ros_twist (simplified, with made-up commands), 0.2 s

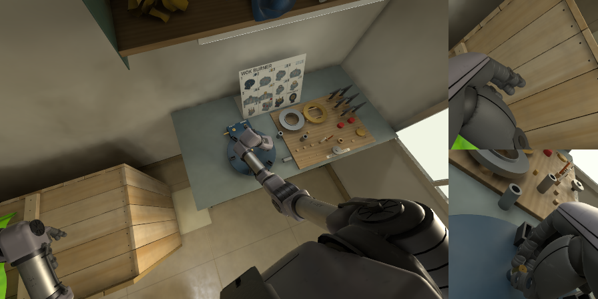R 404 -407 62, 0 0 -100, -33 -94 0, 4, tips 14 37 123, 21 55 125, 5 55 125, -12 41 57, -27 39 52. L 410 524 292, -54 21 -81, -84 -13 52, 96, tips 15 12 123, 26 -105 124, 5 -106 125, -16 -106 122, -40 -102 103. Base. Camera 208 -29 943, 31 -19 -93, -53 -85 0

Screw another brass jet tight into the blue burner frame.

right_twist: {linear: {x: -0.001, y: -0.004, z: 0.000}, angular: {x: -0.01, y: 0.00, z: -0.49}}
right_gripper: {position: 0.000}
right_thumb: {thumb_x: 0.000, thumb_y: 0.000, thumb_z: 0.000}
right_index: {index_x: 0.000, index_y: 0.000, index_z: 0.000}
right_middle: {middle_x: 0.000, middle_y: 0.000, middle_z: 0.000}
right_ring: {ring_x: 0.000, ring_y: 0.000, ring_z: 0.000}
right_little: {little_x: -0.001, little_y: 0.005, little_z: -0.004}
left_twist: {linear: {x: 0.000, y: 0.000, z: 0.000}, angular: {x: 0.00, y: 0.00, z: 0.00}}
left_gripper: {position: 0.096}
left_thumb: {thumb_x: 0.000, thumb_y: 0.000, thumb_z: 0.000}
left_index: {index_x: 0.000, index_y: 0.000, index_z: 0.000}
left_middle: {middle_x: 0.000, middle_y: 0.000, middle_z: 0.000}
left_ring: {ring_x: 0.000, ring_y: 0.000, ring_z: 0.000}
left_little: {little_x: 0.000, little_y: 0.000, little_z: 0.000}
cmd_vel: {linear: {x: 0.000, y: 0.000}, angular: {z: 0.00}}
